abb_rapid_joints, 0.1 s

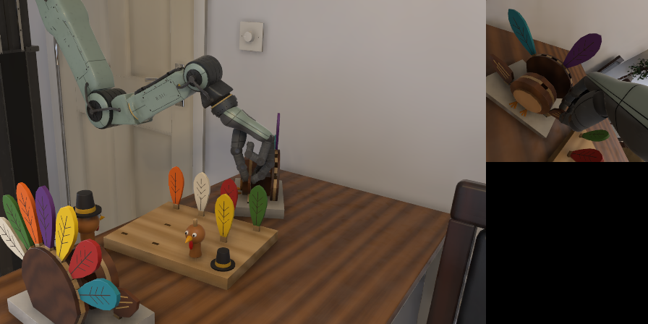R joints 19 27 92 12 -83 -35, 705 -167 100, 2 -18 -98, 97 25 -2, 1, tips 20 45 148, 31 65 150, 7 64 150, -13 51 67. Torso joints 635. Camera 925 -1184 477, -22 92 -32, 97 24 4
MoveAbsJ [19.1,26.8,91.6,11.8,-83.3,-34.6], vmax, fine, tool0;
g_MoveTo 0.7;
Set_thumb [19.5,44.5,148.1];
Set_index [30.7,65.0,149.6];
Set_middle [7.5,63.7,149.8];
Set_ring [-13.3,50.8,67.4];
Set_torso [635.4];

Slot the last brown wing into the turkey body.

MoveAbsJ [19.1,26.6,91.4,11.8,-82.9,-34.7], vmax, fine, tool0;
g_MoveTo 0.0;
Set_thumb [20.2,60.8,142.2];
Set_index [29.1,57.1,146.6];
Set_middle [7.4,53.7,143.8];
Set_ring [-13.3,51.8,67.4];
